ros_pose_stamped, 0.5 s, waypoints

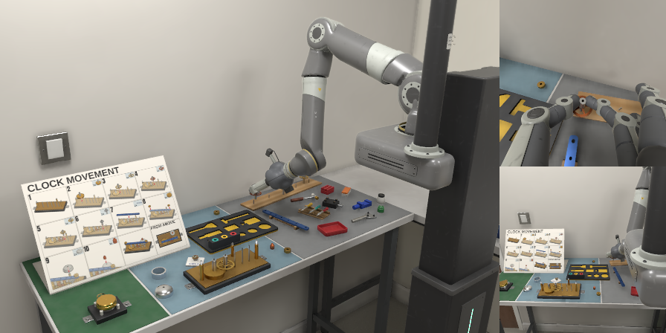R 604 167 951, 79 21 -57, 27 -96 3, 7, tips 0 -17 176, 30 100 174, 0 14 178, -30 102 173. Camera -691 1082 1599, 78 -53 -34, -56 -83 0
pose: {position: {x: 0.6036, y: 0.1675, z: 0.9510}, orientation: {x: -0.877, y: -0.128, z: -0.460, w: 0.051}}
gripper: {position: 0.0073}
thumb: {thumb_x: 0.0000, thumb_y: -0.0168, thumb_z: 0.1755}
index: {index_x: 0.0303, index_y: 0.1002, index_z: 0.1741}
middle: {middle_x: 0.0000, middle_y: 0.0137, middle_z: 0.1780}
ring: {ring_x: -0.0303, ring_y: 0.1021, ring_z: 0.1729}

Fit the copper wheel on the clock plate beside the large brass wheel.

pose: {position: {x: 0.5461, y: 0.2429, z: 0.9910}, orientation: {x: -0.860, y: -0.219, z: -0.451, w: 0.098}}
gripper: {position: 0.0000}
thumb: {thumb_x: 0.0000, thumb_y: -0.0093, thumb_z: 0.1725}
index: {index_x: 0.0303, index_y: 0.0953, index_z: 0.1760}
middle: {middle_x: 0.0000, middle_y: -0.0003, middle_z: 0.1730}
ring: {ring_x: -0.0303, ring_y: 0.0954, ring_z: 0.1759}
